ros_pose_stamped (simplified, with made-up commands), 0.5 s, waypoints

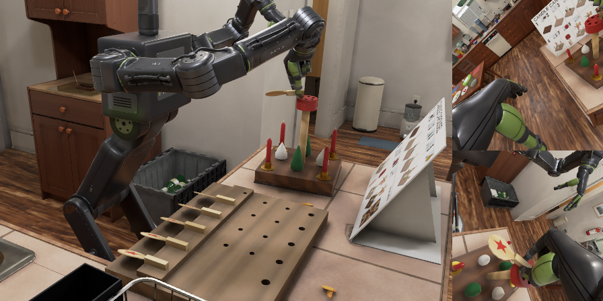R 499 15 266, 15 15 -98, -56 83 4, 2, tips 15 34 124, 16 56 126, 6 45 63, -10 43 56, -22 42 51. L 340 341 321, 0 0 -100, -100 0 0, 96, tips 15 12 123, 21 -106 124, 4 -106 125, -13 -107 122, -28 -104 102. Base. Camera 813 -1186 563, -37 85 -37, 91 41 3
right_pose: {position: {x: 0.4990, y: 0.0145, z: 0.2664}, orientation: {x: -0.288, y: 0.952, z: 0.049, w: 0.094}}
right_gripper: {position: 0.0015}
right_thumb: {thumb_x: 0.0149, thumb_y: 0.0339, thumb_z: 0.1242}
right_index: {index_x: 0.0161, index_y: 0.0558, index_z: 0.1255}
right_middle: {middle_x: 0.0065, middle_y: 0.0451, middle_z: 0.0627}
right_ring: {ring_x: -0.0101, ring_y: 0.0426, ring_z: 0.0558}
right_little: {little_x: -0.0219, little_y: 0.0418, little_z: 0.0507}
left_pose: {position: {x: 0.3402, y: 0.3406, z: 0.3206}, orientation: {x: 0.707, y: -0.707, z: -0.001, w: 0.001}}
left_gripper: {position: 0.0960}
left_thumb: {thumb_x: 0.0150, thumb_y: 0.0120, thumb_z: 0.1231}
left_index: {index_x: 0.0211, index_y: -0.1057, index_z: 0.1242}
left_middle: {middle_x: 0.0040, middle_y: -0.1062, middle_z: 0.1253}
left_ring: {ring_x: -0.0125, ring_y: -0.1069, ring_z: 0.1215}
left_little: {little_x: -0.0281, little_y: -0.1044, little_z: 0.1022}
base: {forward: 0.0000, left: 0.0000, turn_left: 0.000}

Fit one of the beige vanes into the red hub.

right_pose: {position: {x: 0.4990, y: 0.0145, z: 0.2584}, orientation: {x: -0.288, y: 0.952, z: 0.049, w: 0.094}}
right_gripper: {position: 0.0000}
right_thumb: {thumb_x: 0.0167, thumb_y: 0.0461, thumb_z: 0.1205}
right_index: {index_x: 0.0180, index_y: 0.0442, index_z: 0.1209}
right_middle: {middle_x: 0.0064, middle_y: 0.0451, middle_z: 0.0626}
right_ring: {ring_x: -0.0105, ring_y: 0.0421, ring_z: 0.0562}
right_little: {little_x: -0.0215, little_y: 0.0418, little_z: 0.0507}
left_pose: {position: {x: 0.3404, y: 0.3403, z: 0.3207}, orientation: {x: 0.708, y: -0.707, z: -0.001, w: 0.001}}
base: {forward: -0.0003, left: -0.0002, turn_left: 0.000}
